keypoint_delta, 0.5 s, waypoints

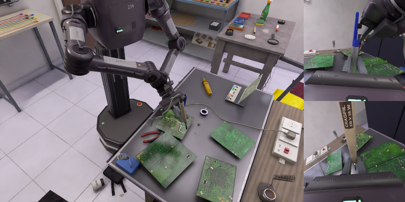R 144 661 570, 55 55 -63, -83 28 -48, 17. L 149 726 664, 38 -4 -92, -92 0 -38, 18. Base. Camera 847, 0 70 72, 100 0 0

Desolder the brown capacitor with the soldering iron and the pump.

R499540501485503489513493505 L500498499516496507483496493 B500500500
